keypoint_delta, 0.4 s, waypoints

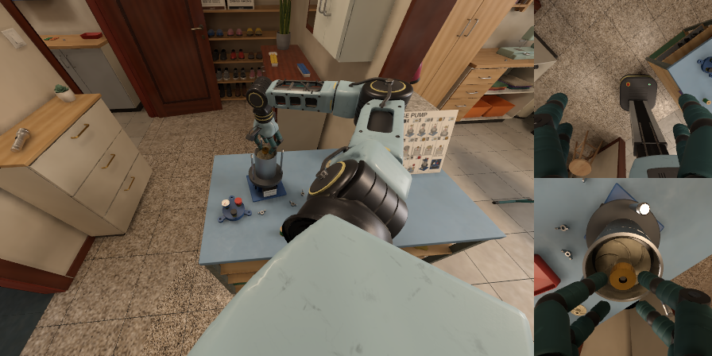R 5 459 549, 10 99 13, -80 0 60, 31, tips 18 -24 131, 19 23 131, -19 23 131, -19 -23 131. L -424 136 -17, 0 100 0, 55 0 84, 112, tips 19 66 131, 19 -66 131, -19 -66 131, -19 66 131. Base. Head -57 50. Camera 696, 0 77 64, 100 0 0

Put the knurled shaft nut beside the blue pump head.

R499500505464500444564500472i500500500m500500500r500500500 L500500500499500500500500500 B500500501
